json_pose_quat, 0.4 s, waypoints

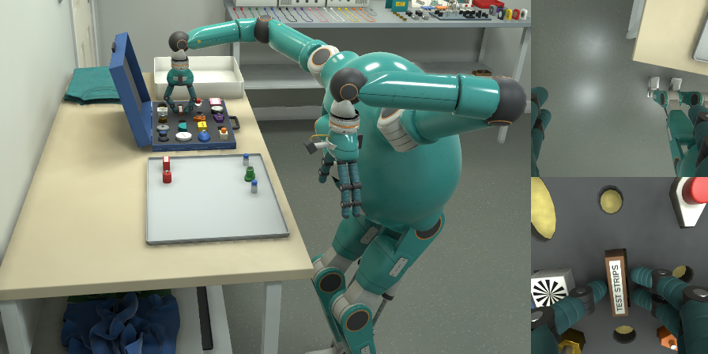R 478 -545 42, 1 1 -100, -98 18 0, 22, tips 0 -21 146, 12 18 147, -12 19 147. L 325 425 211, 1 0 -100, 0 -100 0, 126, tips 0 75 145, 12 -74 147, -12 -74 147. Base. Camera 825 1433 827, -28 -84 -46, -95 30 4
{"right": {"position": [0.478, -0.545, 0.042], "rotation": [0.006, -0.639, 0.769, 0.002], "gripper": 0.022, "thumb": [0.000, -0.021, 0.146], "index": [0.012, 0.018, 0.147], "middle": [-0.012, 0.019, 0.147]}, "left": {"position": [0.325, 0.425, 0.211], "rotation": [0.000, -1.000, -0.001, -0.004], "gripper": 0.126, "thumb": [0.000, 0.075, 0.145], "index": [0.012, -0.074, 0.147], "middle": [-0.012, -0.074, 0.147]}, "base": [0.000, 0.000, 0.000]}

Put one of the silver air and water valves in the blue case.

{"right": {"position": [0.477, -0.544, 0.054], "gripper": 0.024, "thumb": [0.000, -0.022, 0.146], "index": [0.012, 0.020, 0.147], "middle": [-0.012, 0.020, 0.147]}}
